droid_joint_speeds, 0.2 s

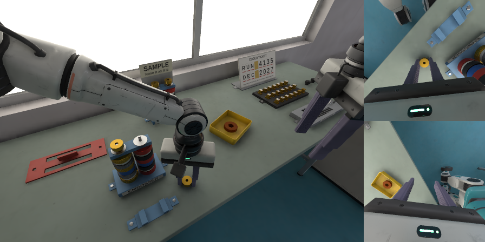R joints 140 65 -123 115 -67 94 -33, 377 -320 1052, 0 0 -100, -98 21 0, 69. L joints 110 -1 -122 93 112 -59 72, 397 -41 866, 0 0 -100, 19 98 0, 31. Torso joints 352. Base. Head -4 41. Camera 154 -6 1329, 75 -6 -66, -8 -100 0

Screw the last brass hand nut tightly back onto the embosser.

[0.00, 0.01, 0.00, 0.01, 0.00, 0.00, 0.00, 0.46, 0.13, 0.07, 0.11, 0.05, 0.09, -0.12, 0.08, 0.83, 0.000, 0.000, 0.000, 0.00, 0.00, 0.00]
